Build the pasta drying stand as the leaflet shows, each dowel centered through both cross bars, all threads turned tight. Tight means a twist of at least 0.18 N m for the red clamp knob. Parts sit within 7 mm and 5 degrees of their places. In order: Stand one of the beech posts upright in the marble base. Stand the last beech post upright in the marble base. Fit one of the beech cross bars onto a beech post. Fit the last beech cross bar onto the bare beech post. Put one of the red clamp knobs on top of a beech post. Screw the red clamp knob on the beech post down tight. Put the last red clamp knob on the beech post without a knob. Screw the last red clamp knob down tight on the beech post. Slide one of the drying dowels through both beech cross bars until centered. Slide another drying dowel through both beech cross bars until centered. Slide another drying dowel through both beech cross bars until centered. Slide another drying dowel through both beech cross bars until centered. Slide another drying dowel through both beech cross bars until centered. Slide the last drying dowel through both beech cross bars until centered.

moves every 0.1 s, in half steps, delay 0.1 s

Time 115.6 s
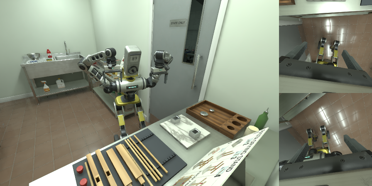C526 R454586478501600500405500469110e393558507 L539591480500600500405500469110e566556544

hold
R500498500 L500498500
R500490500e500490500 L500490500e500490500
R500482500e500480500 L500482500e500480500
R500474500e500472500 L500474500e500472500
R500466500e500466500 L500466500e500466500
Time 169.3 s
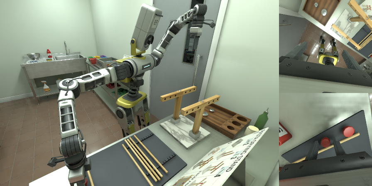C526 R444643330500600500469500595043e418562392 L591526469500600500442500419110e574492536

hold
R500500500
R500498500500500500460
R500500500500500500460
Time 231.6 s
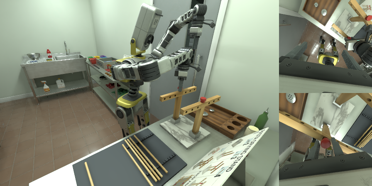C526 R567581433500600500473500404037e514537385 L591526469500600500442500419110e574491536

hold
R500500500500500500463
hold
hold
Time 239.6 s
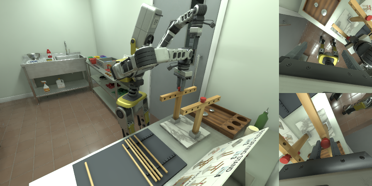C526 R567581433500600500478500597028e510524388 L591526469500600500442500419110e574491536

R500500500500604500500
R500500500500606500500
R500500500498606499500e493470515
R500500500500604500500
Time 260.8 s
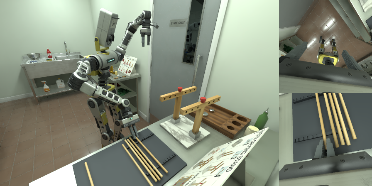C526 R499643393536577447418500443009e421559412 L517526533500600500460500408110e487491596

R504440517501502498500
R509442534501502498500
R516448563505504496500e512476503
R521454590506506494500
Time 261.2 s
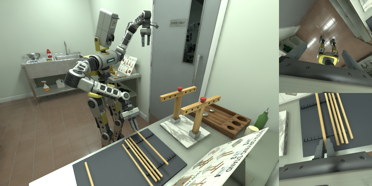C526 R500631398537577447417501444009e418554411 L517526533500600500460500408110e487491596

R524454603506506494500
R525454609507506493500
R524454611508506491500
R524454611508506491500e560480522
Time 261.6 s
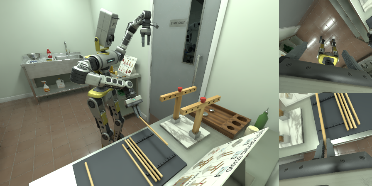C526 R505620419538577450415508448009e426551413 L517526533500600500460500408110e487491596

R523454612508506491500e565476528
R521454611508506491500
R523454612509504489500
R526456612510504485500
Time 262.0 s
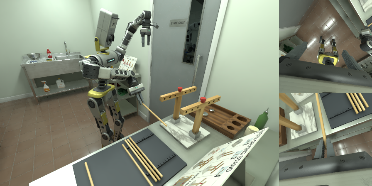C526 R509610444542578453414518453009e440546419 L517526534500600500460500408110e487491596

R528458611509504482500
R533460612509504482500
R543462611511504479500
R554466608511502476500
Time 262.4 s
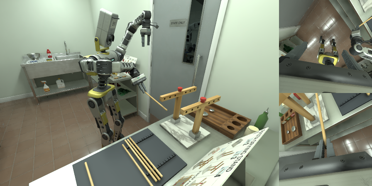C526 R516600469550575457415531458009e456544431 L517526533500600500460500408110e487491596

R568470601512500474500
R579472596512498470500
R587470587513496468500
R594470580512494470500
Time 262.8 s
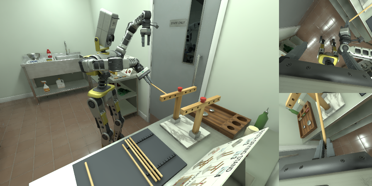C526 R530593492563568462423551462009e469544447 L517526533500600500460500408110e487491596

R593468570511492472500
R587470561511492476500
R573478542507494481500
R556488524505496484500
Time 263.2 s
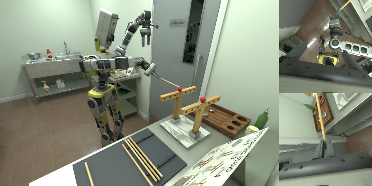C526 R550587508577557471436569465009e475546460 L517526534500600500460500408110e487491596

R538504503504496491500
R524514489
R512510489
R503504495
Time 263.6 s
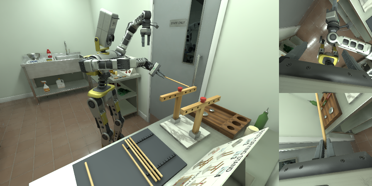C526 R559587511582552475442574466009e477548464 L517526533500600500460500408110e487491596

hold
hold
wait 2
R507500490499500497500
R512500482
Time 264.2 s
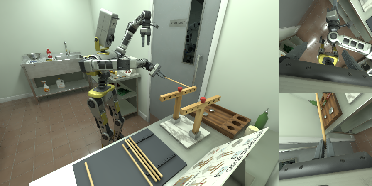C526 R559587510582552475442574466009e477549463 L517526533500600500460500408110e487491596

R511502479
R509502482
R510500485
R509500487
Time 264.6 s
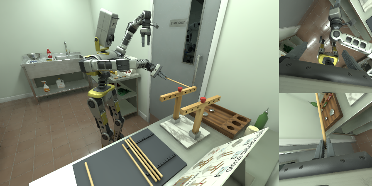C526 R561588506582551474443575465009e476549461 L517526533500600500460500408110e487491596

R505500492
hold
hold
hold
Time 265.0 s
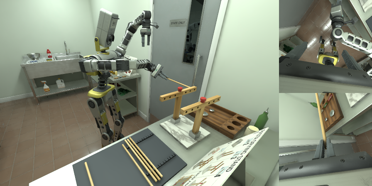C526 R563588504582551475443575465009e476549460 L517526533500600500460500408110e487491596

R511500483
R522500462
R530500450
R533500445
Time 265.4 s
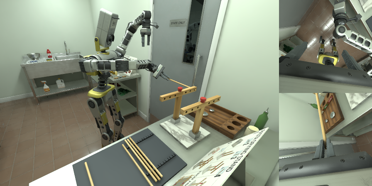C526 R566588499582551475443575465009e475549459 L517526533500600500460500408110e487491596

R534500443
R534500443
R534500443
R533500445
